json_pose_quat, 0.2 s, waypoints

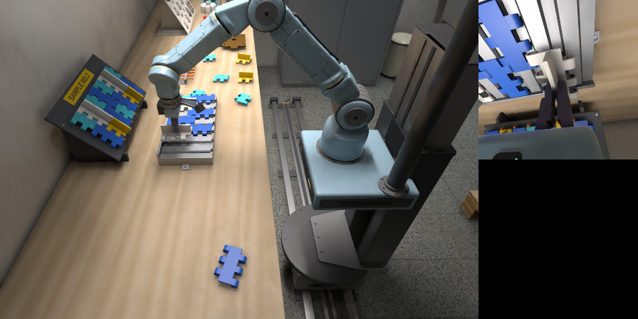R 624 4 107, -1 2 -100, 0 100 2, 5. Base. Camera 414 838 738, 0 -73 -68, -100 0 -1
{"arm": {"position": [0.624, 0.004, 0.107], "rotation": [0.005, 0.002, -1.000, -0.008], "gripper": 0.005}, "base": [0.000, 0.000, 0.000]}

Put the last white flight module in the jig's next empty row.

{"arm": {"position": [0.625, -0.008, 0.099], "rotation": [0.005, 0.005, -1.000, -0.004], "gripper": 0.000}}
